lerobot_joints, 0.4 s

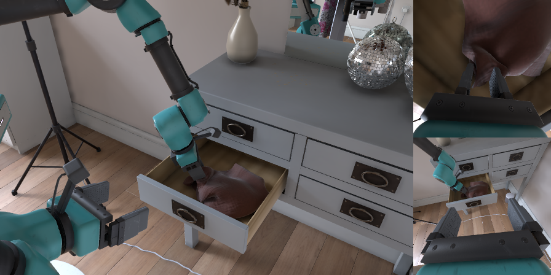R joints 39 37 130 105 57 -8, 464 -305 860, 77 55 -30, 60 -80 7, 94. L joints -6 76 82 93 -18 78, 666 51 595, 38 -4 -93, -12 -99 -1, 35. Camera 515 -730 1290, 18 79 -58, 97 -22 0
{"right_j1.pos": 39.1, "right_j2.pos": 36.9, "right_j3.pos": 130.2, "right_j4.pos": 105.3, "right_j5.pos": 57.3, "right_j6.pos": -8.2, "right_grip.pos": 100, "left_j1.pos": -5.5, "left_j2.pos": 75.6, "left_j3.pos": 81.7, "left_j4.pos": 93.2, "left_j5.pos": -18.5, "left_j6.pos": 78.0, "left_grip.pos": 37}

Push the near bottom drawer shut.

{"right_j1.pos": 39.1, "right_j2.pos": 36.9, "right_j3.pos": 130.1, "right_j4.pos": 105.3, "right_j5.pos": 57.3, "right_j6.pos": -8.2, "right_grip.pos": 100, "left_j1.pos": -7.6, "left_j2.pos": 70.6, "left_j3.pos": 86.3, "left_j4.pos": 95.1, "left_j5.pos": -19.5, "left_j6.pos": 78.0, "left_grip.pos": 37}
